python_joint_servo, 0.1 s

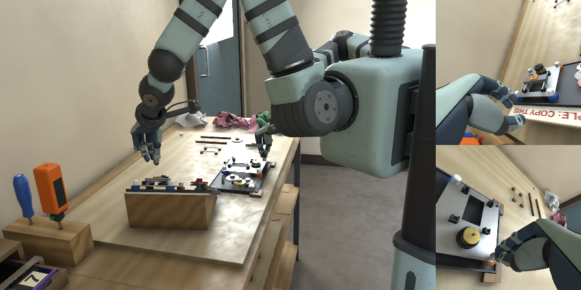R joints 102 17 68 114 69 34 0, 471 -38 59, 0 0 -100, 100 10 0, 0, tips 13 35 104, 20 42 105, 5 41 105, -8 34 54. L joints 165 10 -55 133 -36 -5 -42, 367 401 201, -1 -1 -100, -100 0 1, 20, tips 12 -23 104, 20 -56 106, 5 -55 105, -8 -34 55. Torso joints 683. Base. Camera -397 737 527, 77 -53 -35, -58 -81 -6
right.servo_j([1.784, 0.291, 1.191, 1.991, 1.196, 0.589, 0.003])
right.gripper.move(0.000)
right.move_thumb(0.013, 0.035, 0.104)
right.move_index(0.020, 0.042, 0.105)
right.move_middle(0.005, 0.041, 0.105)
right.move_ring(-0.008, 0.034, 0.054)
left.servo_j([2.883, 0.170, -0.954, 2.318, -0.623, -0.094, -0.729])
left.gripper.move(0.020)
left.move_thumb(0.012, -0.023, 0.104)
left.move_index(0.020, -0.056, 0.106)
left.move_middle(0.005, -0.055, 0.105)
left.move_ring(-0.008, -0.034, 0.055)
torso.move(0.683)
base.move(0.000, 0.000, 0.000)

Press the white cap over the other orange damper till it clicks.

right.servo_j([1.771, 0.287, 1.181, 1.980, 1.182, 0.601, -0.008])
right.move_thumb(0.013, 0.039, 0.103)
right.move_index(0.019, 0.039, 0.104)
right.move_middle(0.005, 0.039, 0.104)
right.move_ring(-0.008, 0.033, 0.052)
left.servo_j([2.880, 0.170, -0.952, 2.315, -0.622, -0.093, -0.726])
left.move_thumb(0.012, -0.023, 0.105)
left.move_middle(0.005, -0.056, 0.105)
